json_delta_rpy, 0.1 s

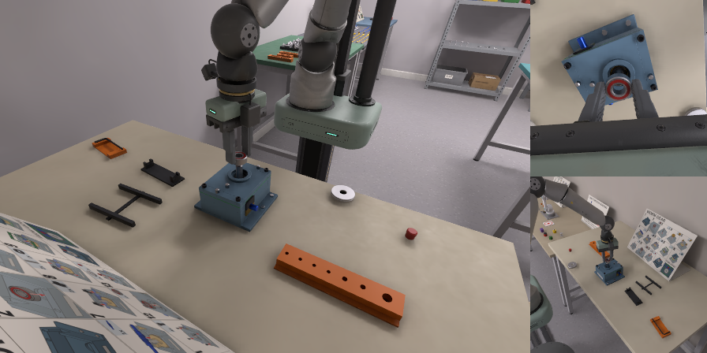R 510 16 125, 0 0 -100, -97 26 0, 33. Base. Camera 919 285 421, -72 -37 -59, -47 88 4

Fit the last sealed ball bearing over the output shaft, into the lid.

{"arm": {"position": {"x": 0.0, "y": -0.3, "z": -0.6}, "grip": 0.21}}
